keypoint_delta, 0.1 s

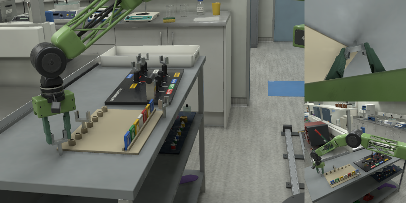R -302 497 1172, 0 100 0, -85 0 -53, 47. Base. Camera 546, -2 32 95, 100 6 0

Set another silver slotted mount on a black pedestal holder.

R500494500493500496507500504 B500500500
